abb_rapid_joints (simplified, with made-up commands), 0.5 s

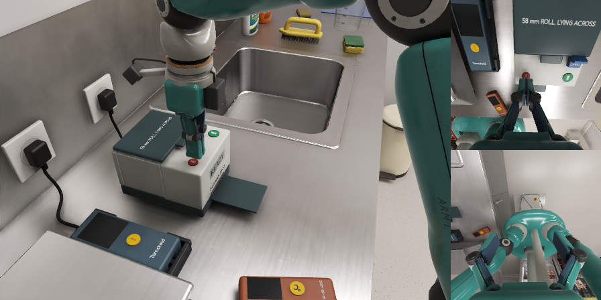R joints -59 27 57 -11 113 56, 299 57 377, 0 0 -100, 0 -100 0, 96. L joints 64 0 93 -9 69 29, 205 592 145, 0 0 -100, 100 0 0, 0. Torso joints 539. Camera -191 384 495, 73 29 -62, 36 -93 0
T_ROB_R: MoveAbsJ [-59.1,27.0,56.8,-11.0,113.1,56.2], v10, fine, tool0;
T_ROB_R: g_MoveTo 96.0;
T_ROB_L: MoveAbsJ [63.6,0.4,93.2,-9.5,68.5,28.5], v10, fine, tool0;
T_ROB_L: g_MoveTo 0.0;
Set_torso [538.5];

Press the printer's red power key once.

T_ROB_L: MoveAbsJ [58.2,-7.4,95.3,-10.9,75.3,33.0], v150, fine, tool0;
T_ROB_L: g_MoveTo 73.6;
